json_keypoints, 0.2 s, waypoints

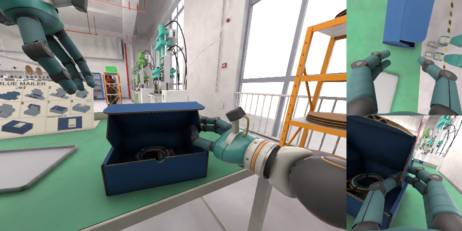R 496 -130 123, 93 37 2, 35 -88 32, 0, tips 0 -6 145, 12 14 148, -12 7 146. L 455 131 244, 15 -30 -94, -98 -20 -9, 59, tips 0 39 145, 12 -38 147, -12 -38 146. Base. Head -9 14. Camera 199 -15 237, 96 -15 -24, -16 -99 0
{"right": {"points": [384.8, -174.7, 121.4, 492.6, -120.9, 120.3, 499.6, -138.5, 126.7], "thumb": [0.0, -6.4, 145.1], "index": [11.5, 13.6, 147.8], "middle": [-11.5, 6.6, 145.9]}, "left": {"points": [437.8, 167.5, 357.2, 416.8, 123.0, 240.8, 494.0, 138.9, 247.6], "thumb": [0.0, 38.6, 145.3], "index": [11.5, -37.5, 146.8], "middle": [-11.5, -37.8, 146.3]}, "base": [0.0, 0.0, 0.000], "head": [-0.158, 0.245]}

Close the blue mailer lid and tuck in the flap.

{"right": {"points": [386.0, -175.0, 119.4, 493.7, -121.1, 117.2, 500.8, -138.8, 123.8], "thumb": [0.0, 6.6, 138.2], "index": [11.5, -1.9, 142.4], "middle": [-11.5, -2.7, 141.9]}, "left": {"points": [452.8, 127.7, 372.4, 421.2, 99.2, 253.4, 499.5, 111.9, 256.0], "thumb": [0.0, 38.4, 145.3], "index": [11.5, -37.4, 146.8], "middle": [-11.5, -38.2, 146.3]}, "base": [0.0, -0.1, 0.000]}
